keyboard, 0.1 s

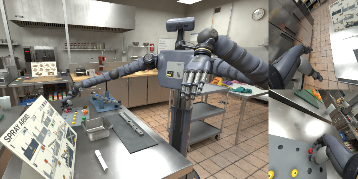R -526 460 1070, 0 100 0, -100 0 8, 17, tips 15 24 124, 15 70 125, 6 43 74, -10 41 66, -21 39 60. L 206 147 517, 0 100 0, 60 0 80, 96, tips 15 12 123, 21 -106 124, 4 -106 125, -13 -107 122, -28 -104 102. Base. Camera 1392, 0 26 97, 100 -1 0

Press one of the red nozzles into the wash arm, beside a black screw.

R> d1 r1 s1 x3 thumb 1 4 0 index -1 -3 0
